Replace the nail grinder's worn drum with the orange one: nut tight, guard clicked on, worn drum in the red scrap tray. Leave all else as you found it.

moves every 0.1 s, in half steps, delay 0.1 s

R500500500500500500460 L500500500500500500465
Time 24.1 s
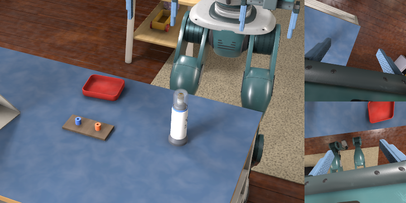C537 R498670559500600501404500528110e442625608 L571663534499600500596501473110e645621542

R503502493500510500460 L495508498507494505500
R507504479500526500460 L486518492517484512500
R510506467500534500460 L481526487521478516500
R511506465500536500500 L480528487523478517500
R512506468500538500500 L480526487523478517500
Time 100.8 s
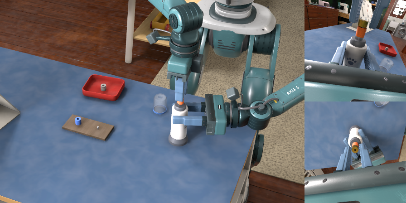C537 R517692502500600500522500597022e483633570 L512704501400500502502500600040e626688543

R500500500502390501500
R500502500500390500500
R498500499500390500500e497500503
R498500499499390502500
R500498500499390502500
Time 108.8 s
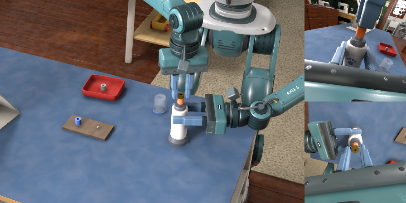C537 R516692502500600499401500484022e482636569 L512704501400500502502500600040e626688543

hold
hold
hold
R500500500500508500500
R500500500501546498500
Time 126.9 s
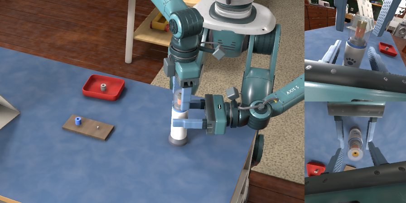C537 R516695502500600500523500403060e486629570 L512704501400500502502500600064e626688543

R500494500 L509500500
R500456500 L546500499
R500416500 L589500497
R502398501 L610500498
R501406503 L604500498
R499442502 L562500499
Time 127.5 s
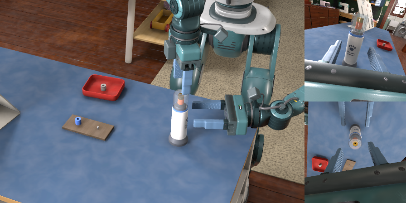C537 R517680502500600500523500403060e488623571 L528704501400501502502500600064e640687546

L520500500
hold
hold
hold
R500500500
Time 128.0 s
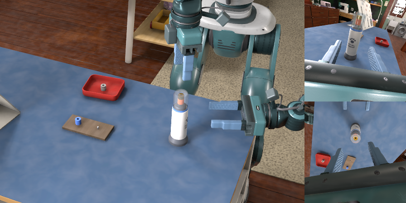C537 R516672502500600500523500403060e489620572 L536704501400500502502500600064e646686548

hold
hold
hold
hold
hold
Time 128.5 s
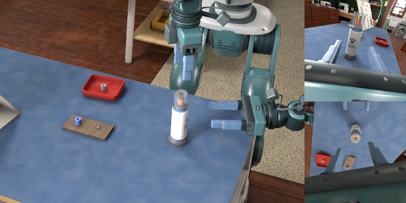C537 R516673502500600500523500403060e489620572 L536704501400500502502500600064e646686548

hold
hold
hold
hold
hold
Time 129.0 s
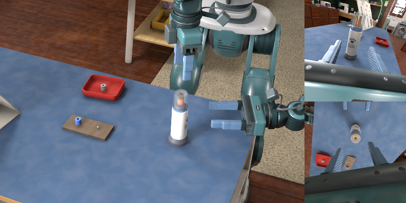C537 R516673502500600500523500403060e489620572 L536704501400500502502500600064e646686548

done
